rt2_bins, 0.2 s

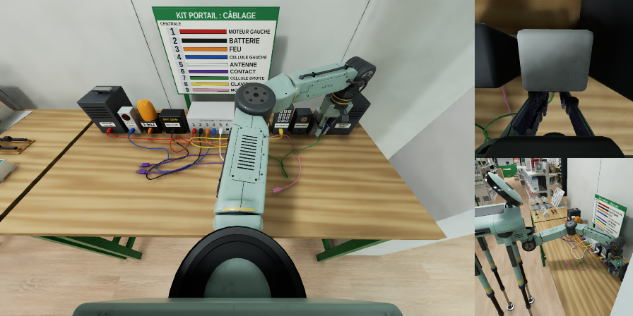R 762 -361 55, 9 0 -100, -1 -100 0, 19. Base. Head 0 50. Camera 233 0 504, 64 0 -77, 0 -100 0

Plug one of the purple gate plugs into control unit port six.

0 124 134 151 128 128 133 216 128 128 128 128 128
